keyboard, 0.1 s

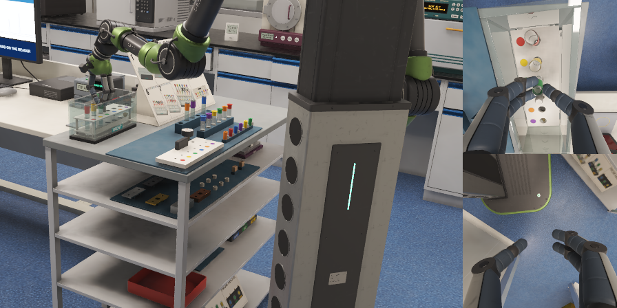R 410 722 1534, 0 100 0, -32 0 95, 39, tips 0 -29 145, 12 28 147, -12 28 147. L -398 462 1755, 2 100 -4, -83 4 55, 5, tips 0 11 145, 12 -11 147, -12 -12 146. Base. Camera 1435, 2 33 94, 100 -7 0

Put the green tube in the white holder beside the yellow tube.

L> d1 x5 thumb 0 5 2 index 0 -4 2 middle 0 -3 2
